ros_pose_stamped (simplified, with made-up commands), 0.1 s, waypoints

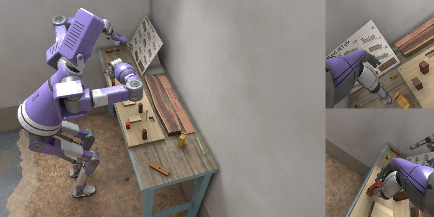R 346 205 873, 0 0 -100, 0 100 0, 16, tips 15 31 124, 24 62 125, 6 62 125, -10 43 56. L 451 379 972, 0 0 -100, -100 0 0, 93, tips 15 7 124, 24 -101 125, 6 -101 125, -10 -40 66. Base. Camera 109 -1254 2107, 28 64 -72, 94 -33 7
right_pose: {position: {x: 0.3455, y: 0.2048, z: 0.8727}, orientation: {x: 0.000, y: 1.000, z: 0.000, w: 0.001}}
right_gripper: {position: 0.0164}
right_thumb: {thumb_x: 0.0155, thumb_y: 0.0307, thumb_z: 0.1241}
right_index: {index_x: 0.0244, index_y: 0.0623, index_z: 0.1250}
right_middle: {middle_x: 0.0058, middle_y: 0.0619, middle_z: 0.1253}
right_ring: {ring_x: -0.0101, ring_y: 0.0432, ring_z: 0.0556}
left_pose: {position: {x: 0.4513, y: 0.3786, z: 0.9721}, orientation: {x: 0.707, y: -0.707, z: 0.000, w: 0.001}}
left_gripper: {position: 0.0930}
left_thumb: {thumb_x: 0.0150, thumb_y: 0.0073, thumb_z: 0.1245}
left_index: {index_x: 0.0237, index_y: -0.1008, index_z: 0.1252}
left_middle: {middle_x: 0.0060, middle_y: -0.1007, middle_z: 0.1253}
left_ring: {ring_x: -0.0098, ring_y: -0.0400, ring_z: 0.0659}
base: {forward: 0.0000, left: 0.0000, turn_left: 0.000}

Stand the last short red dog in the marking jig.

right_pose: {position: {x: 0.3456, y: 0.2047, z: 0.8699}, orientation: {x: 0.006, y: 1.000, z: 0.002, w: -0.001}}
right_gripper: {position: 0.0020}
right_thumb: {thumb_x: 0.0172, thumb_y: 0.0518, thumb_z: 0.1167}
right_index: {index_x: 0.0224, index_y: 0.0507, index_z: 0.1211}
right_middle: {middle_x: 0.0053, middle_y: 0.0501, middle_z: 0.1203}
right_ring: {ring_x: -0.0100, ring_y: 0.0428, ring_z: 0.0560}
left_pose: {position: {x: 0.4514, y: 0.3782, z: 0.9720}, orientation: {x: 0.707, y: -0.707, z: 0.000, w: 0.001}}
left_gripper: {position: 0.0926}
left_thumb: {thumb_x: 0.0151, thumb_y: 0.0069, thumb_z: 0.1243}
left_middle: {middle_x: 0.0060, middle_y: -0.1008, middle_z: 0.1253}
left_ring: {ring_x: -0.0098, ring_y: -0.0402, ring_z: 0.0654}
